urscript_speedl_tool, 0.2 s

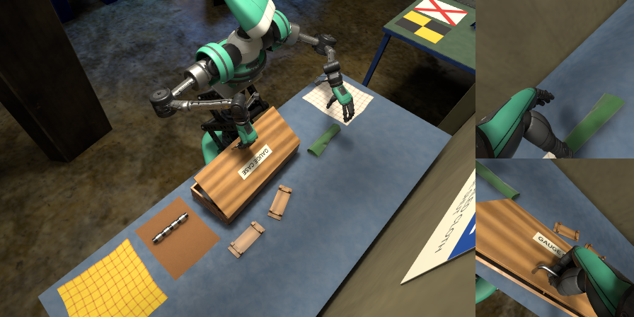R 46 1043 818, -29 92 26, 70 39 -60, 0, tips 15 43 123, 22 51 126, 4 48 124, -12 46 121, -29 56 110. L 500 1077 1016, 5 100 -8, -58 9 81, 96, tips 15 12 123, 21 -106 124, 5 -107 125, -12 -107 122, -28 -103 103. Base. Camera 2069, 2 82 57, 100 -2 0

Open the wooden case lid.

speedl(in_tool([-0.001, 0.011, -0.038, 0.00, 0.00, 0.00]), a=5) # right
rq_move(255) # right
set_thumb([0.000, 0.000, 0.000]) # right
set_index([0.000, 0.000, 0.000]) # right
set_middle([0.000, 0.000, 0.000]) # right
set_ring([0.000, 0.000, 0.000]) # right
set_little([0.000, 0.000, 0.000]) # right
speedl(in_tool([0.000, 0.000, 0.000, 0.00, 0.00, 0.00]), a=5) # left
rq_move(0) # left
set_thumb([0.000, 0.000, 0.000]) # left
set_index([0.000, 0.000, 0.000]) # left
set_middle([0.000, 0.000, 0.000]) # left
set_ring([0.000, 0.000, 0.000]) # left
set_little([0.000, 0.000, 0.000]) # left
set_base([0.000, 0.000, 0.00])
